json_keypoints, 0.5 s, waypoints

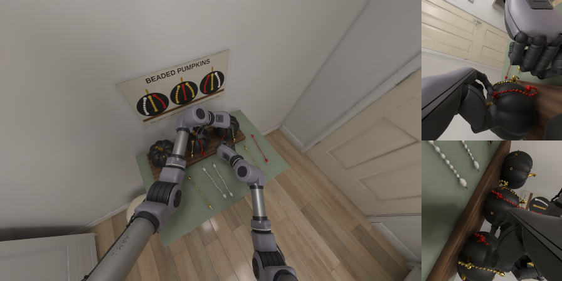R 587 -81 928, 89 -19 -41, 17 98 -7, 10, tips 15 29 108, 22 65 110, 5 43 74, -11 40 66, -27 38 59. L 672 -63 986, 51 -12 -85, 9 99 -8, 9, tips 16 -28 108, 22 -62 107, 5 -43 74, -11 -40 66, -27 -37 60. Base. Head 0 60. Camera 227 0 1592, 50 0 -87, 0 -100 0
{"right": {"points": [479.6, -58.8, 977.2, 584.2, -96.4, 929.5, 589.6, -66.4, 927.3], "thumb": [15.5, 28.5, 108.4], "index": [22.5, 64.5, 109.8], "middle": [5.0, 43.5, 74.0], "ring": [-11.3, 39.9, 65.8], "little": [-27.1, 38.0, 59.1]}, "left": {"points": [609.9, -48.6, 1088.0, 673.0, -48.2, 984.9, 670.3, -77.2, 987.3], "thumb": [15.8, -28.4, 108.0], "index": [22.3, -61.8, 107.0], "middle": [5.0, -43.5, 74.0], "ring": [-11.3, -40.0, 65.9], "little": [-27.0, -37.4, 59.7]}, "base": [0.0, 0.0, 0.000], "head": [0.002, 1.046]}

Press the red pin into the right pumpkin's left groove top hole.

{"right": {"points": [479.9, -58.8, 977.5, 584.5, -96.5, 929.8, 589.8, -66.4, 927.6], "thumb": [15.4, 28.6, 108.4], "index": [22.8, 64.7, 110.1], "middle": [5.0, 43.2, 73.5], "ring": [-11.5, 40.1, 65.7], "little": [-27.4, 38.0, 59.2]}, "left": {"points": [608.3, -46.6, 1088.7, 671.9, -43.2, 985.6, 668.9, -76.0, 988.0], "thumb": [15.8, -28.3, 108.0], "index": [23.3, -70.2, 114.1], "middle": [5.0, -43.2, 73.8], "ring": [-11.5, -39.9, 66.1], "little": [-27.2, -37.3, 59.8]}}
